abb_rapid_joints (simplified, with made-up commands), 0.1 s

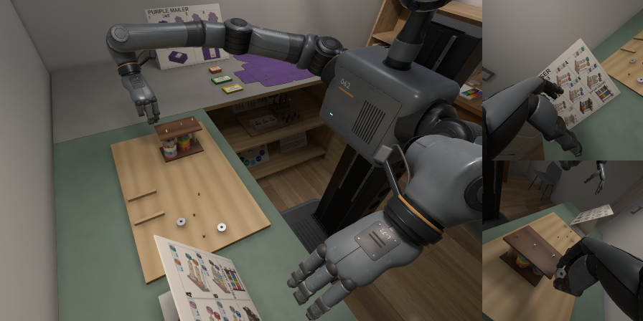R joints 86 56 -78 39 134 -96 -94, 650 -341 164, 1 0 -100, -14 99 0, 18, tips 16 28 124, 25 63 125, 6 62 124, -14 43 56. L joints 20 73 10 131 70 -96 41, 499 322 269, 0 0 -100, -100 0 0, 96, tips 17 13 122, 29 -106 123, 6 -107 125, -18 -107 121. Torso joints 572. Base. Camera 707 388 660, -34 -62 -71, -90 44 5
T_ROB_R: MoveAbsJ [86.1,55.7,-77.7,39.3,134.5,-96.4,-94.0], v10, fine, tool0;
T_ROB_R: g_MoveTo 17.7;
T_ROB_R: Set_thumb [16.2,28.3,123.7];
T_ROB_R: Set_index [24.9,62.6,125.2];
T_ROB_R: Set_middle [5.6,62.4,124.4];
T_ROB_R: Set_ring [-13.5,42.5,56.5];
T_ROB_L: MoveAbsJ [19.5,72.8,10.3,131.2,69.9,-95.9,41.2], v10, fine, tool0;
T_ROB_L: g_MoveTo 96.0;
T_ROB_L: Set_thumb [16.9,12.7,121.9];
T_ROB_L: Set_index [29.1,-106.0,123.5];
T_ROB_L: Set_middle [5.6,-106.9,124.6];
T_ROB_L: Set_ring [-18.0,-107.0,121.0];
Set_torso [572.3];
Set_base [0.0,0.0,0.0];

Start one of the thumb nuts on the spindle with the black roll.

T_ROB_R: MoveAbsJ [87.2,54.3,-76.1,42.9,132.9,-104.1,-101.3], v200, fine, tool0;
T_ROB_R: g_MoveTo 3.1;
T_ROB_R: Set_thumb [17.8,40.7,120.7];
T_ROB_R: Set_index [23.9,55.1,123.0];
T_ROB_R: Set_middle [5.6,57.8,122.8];
T_ROB_R: Set_ring [-13.4,42.4,56.6];
Set_base [-0.1,0.0,0.0];
